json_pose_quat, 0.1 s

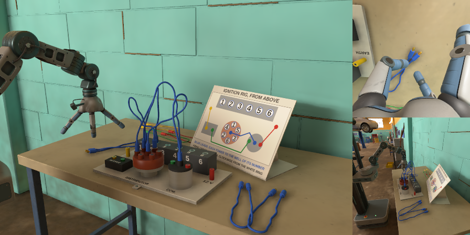R 596 136 80, -1 -2 -100, 56 83 -2, 26, tips 0 -22 158, 124 0 138, 0 22 157, -125 0 138. Base. Camera -203 -1076 529, 71 65 -27, 67 -74 -2
{"arm": {"position": [0.596, 0.136, 0.080], "rotation": [0.002, -0.290, -0.957, 0.009], "gripper": 0.026, "thumb": [0.000, -0.022, 0.158], "index": [0.124, 0.000, 0.138], "middle": [0.000, 0.022, 0.157], "ring": [-0.125, 0.000, 0.138]}, "base": [0.000, 0.000, 0.000]}

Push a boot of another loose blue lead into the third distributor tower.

{"arm": {"position": [0.605, 0.139, 0.073], "rotation": [-0.001, -0.292, -0.956, 0.004], "thumb": [0.000, -0.023, 0.158], "ring": [-0.124, 0.000, 0.138]}}
